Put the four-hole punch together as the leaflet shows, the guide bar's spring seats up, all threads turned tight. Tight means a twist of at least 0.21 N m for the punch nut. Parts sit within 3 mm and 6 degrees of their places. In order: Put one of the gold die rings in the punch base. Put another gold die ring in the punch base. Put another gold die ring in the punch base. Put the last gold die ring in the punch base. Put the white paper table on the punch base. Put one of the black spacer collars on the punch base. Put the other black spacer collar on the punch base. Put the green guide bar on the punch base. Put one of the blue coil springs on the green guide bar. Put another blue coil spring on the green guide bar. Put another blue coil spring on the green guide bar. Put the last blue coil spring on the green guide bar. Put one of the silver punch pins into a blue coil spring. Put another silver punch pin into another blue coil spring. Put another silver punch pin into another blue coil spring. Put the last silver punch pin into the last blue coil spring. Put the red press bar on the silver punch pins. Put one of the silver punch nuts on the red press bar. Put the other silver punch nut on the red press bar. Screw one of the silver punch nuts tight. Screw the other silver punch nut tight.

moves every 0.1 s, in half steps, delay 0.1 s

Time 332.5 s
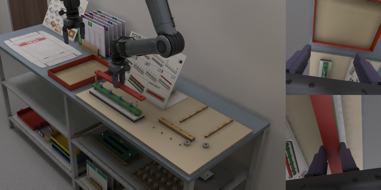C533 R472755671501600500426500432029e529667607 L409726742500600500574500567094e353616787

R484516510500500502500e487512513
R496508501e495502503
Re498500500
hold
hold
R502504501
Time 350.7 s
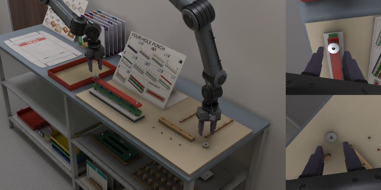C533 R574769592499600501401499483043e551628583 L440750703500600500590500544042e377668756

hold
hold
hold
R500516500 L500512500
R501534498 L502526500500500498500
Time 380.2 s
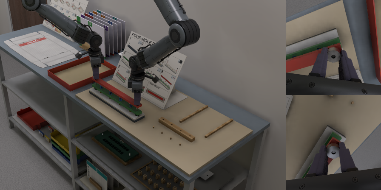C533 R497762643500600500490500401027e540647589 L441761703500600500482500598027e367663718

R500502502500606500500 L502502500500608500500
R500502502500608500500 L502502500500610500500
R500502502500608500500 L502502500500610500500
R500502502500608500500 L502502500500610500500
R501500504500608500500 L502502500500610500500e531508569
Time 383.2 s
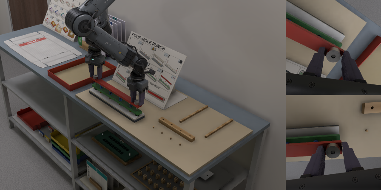C533 R497762643500600500577500436039e440646608 L441762704500600500411500545039e443663778

R500500498500400500500 L500500498500400500500
R500500500500396500500 L500500500500398498500
R500500502500398502500 L502500500500398498500e413510498
R500500502500398502500 L500500500500398500500
R498500500500398500500 L498500500500398500500
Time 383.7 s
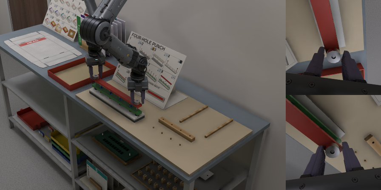C533 R497762643500600500598500520039e459646587 L441762703500600500409500457039e420667780

R500500498500398500500e604500452 L502500500500398498500
R500500500500398500500 L502500500500398498500
R500500500500400500500 L502500500500400500500
R499500502500400502500e603502485 L500500500500400500500
R500500500500398502500 L500500500500398500500
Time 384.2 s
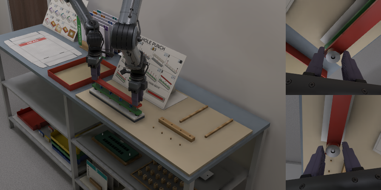C533 R497762643501600500538500593039e487647576 L441762703500600500485500401039e401669775

R502500500500398500500 L502500500500398500500e447500468
R498500500500398500500 L500500500502398500500
R498500500500398500500e564502509 L498500500502398500500
R500500500500398500500 L502500500500400498500
R500500500500398502500 L500500500500400498500e456498453
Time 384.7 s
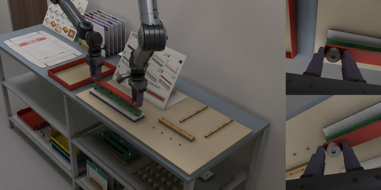C533 R497762643501600500444500583039e511647576 L441762703500600500574500433039e387669765

R500500502500398500500 L500500500500398500500
R500500500500398500500 L500500498500398500500
R498500500498398500500 L500500500502398500500
R500500502500398500500 L502500500500398500500
R500500500500398500500 L502500500500400500500
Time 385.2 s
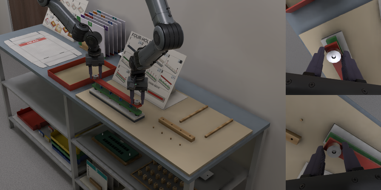C533 R497762643500600500400500499039e526648581 L441762703500600500597500525039e376668751

R500500500500398500500 L500500500500400500500
R500500500500398500500 L500500502500398500500
R500500500500396500500 L500500500500398500500
R500500500500398500500 L500500500502400500500
R500500500500398500500 L500500500500398500500
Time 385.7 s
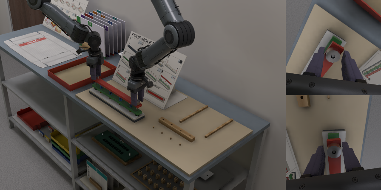C533 R497762643500600500445500416039e536648587 L441762703500600499534501594039e368665731

R500500500500404500500 L500500500500406500500
R500500500500440500500 L500500500500442502500
hold
R498500500500498500500 L500500502
R498500500500500500461 L498500500502500500461
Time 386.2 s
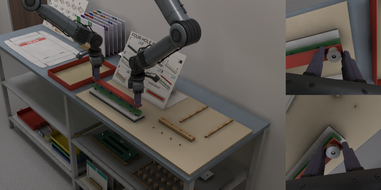C533 R497762643500600500508500400039e541648590 L441762703500600500469500595039e367662715

hold
L500500500500502500500
hold
hold
hold
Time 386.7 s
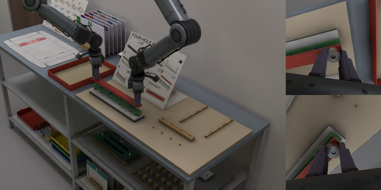C533 R497762643500600500508500400027e541648590 L441762703500600500470500595027e367662715

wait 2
R500500500500516500500 L500500500500516500500
R500500500500536500500 L502500500500536500500
R500500500500566500500 L502500500500564500500
R500500500500590500500 L502500500500588500500
R500500502500602500500 L502500500500600500500
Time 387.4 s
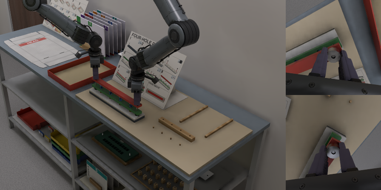C533 R497762643500600500480500402027e539648589 L441762703500600500497500600027e367664722

R500500502500604500500 L502500500500602500500
R500500502500604500500e471500482 L502500500500604500500
R500500502500604500500 L502500500500604500500
R500500502500604500500 L502500500500602500500
R503500503500604500500 L502500500500602500500
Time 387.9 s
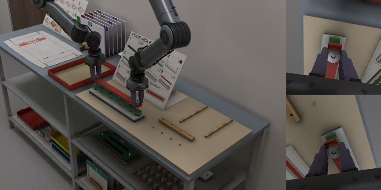C533 R497762643500600500407500462027e530648583 L441762703500600500581500559027e373668745

R503500503500604500500 L502500500500602500500
R503500503500604500500 L502500500500602500500e533502550
R503500503500604500500 L502500500500602500500
R503500503502604500500 L502500500500602500500
R505500503502604500500e437500486 L502500500500602500500
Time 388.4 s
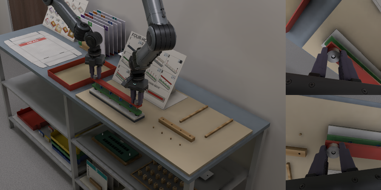C533 R496762643500600500418500557027e517647578 L441762703500600500594500465027e382668760

R505500503502604500500 L502500500500602500500
R505500503502604500500 L502500500500600500500
R505500503502606500500 L502500500500600500500
R504500501500606500500e406498504 L502500500500602500500e550500529
R506500501500606498500 L502500500500602500500
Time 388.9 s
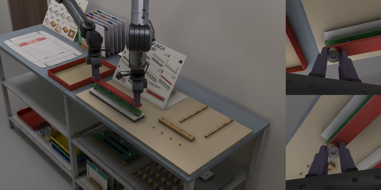C533 R496762643499600500501500600027e495647575 L441762703500600500524500403027e395669772

R506498501500608498500 L502500500500602500500
R502498501500608498500e391498533 L502500500500602498500e563496524
R499500504500606500500 L502500500500602498500
R499500504500600500500e402500553 L502500500500596498500
R501500504500562500500 L502500500500560500500
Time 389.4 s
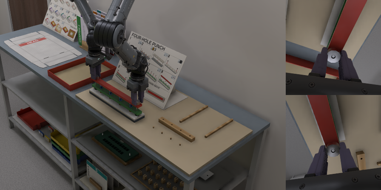C533 R497762643500600500584500554028e467646582 L441762703500600500433500425027e411668778

R502500501500522500500 L502500500500522500500
hold
hold
hold
R503500503500502498521 L500500500500504500523
hold
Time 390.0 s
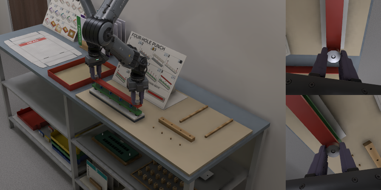C533 R497762643500600500596500529028e460646587 L441762703500600500417500445027e417668779

hold
hold
hold
hold
R498498500 L502496500
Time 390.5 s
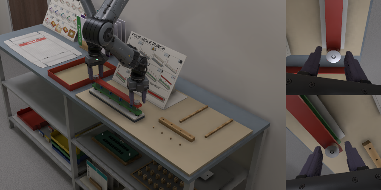C533 R497762643500600500596500528049e460646587 L441762703500600500416500446050e417668779

R498486500 L502486500
R500470500 L500472500
R500446498 L498446499
R499430496e491458473 L498428499
R498440490e494460475 L490442500
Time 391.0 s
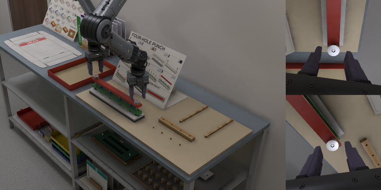C533 R497753643500600500596500528049e458642585 L441752703500600500416500446050e413667780

R498462484e522470464 L484462500
R498472484e578474438 L484472500
R498472482e633472422 L483474498
R498472482e641470435 L485472497
R497470478e641466453 L477470499
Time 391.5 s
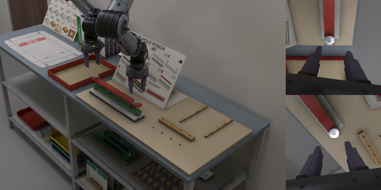C533 R497742639501600500596499528049e473633571 L436742703500600500416500446050e401667778

R491464471e652458465 L467464498
R493460465e653452479 L466460496
R494462466e630456493 L466462496
R495470472e593466502 L473470498
R498480482e557478505 L482482500
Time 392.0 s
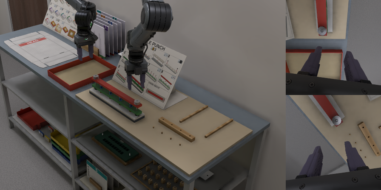C533 R495732631500600500596500528049e512622563 L428732702500600500416500446050e390664777

L492492500
R500498498
hold
hold
hold
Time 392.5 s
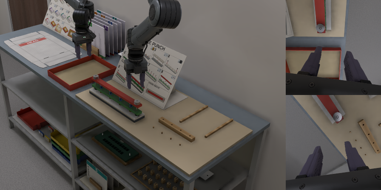C533 R495730629500600500596500528049e520619564 L426730702500600500416500446050e388663777

hold
hold
hold
hold
hold
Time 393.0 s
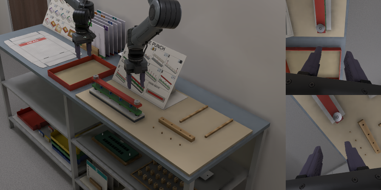C533 R495730629500600500596500528049e520619564 L426730702500600500416500446050e388663777

done
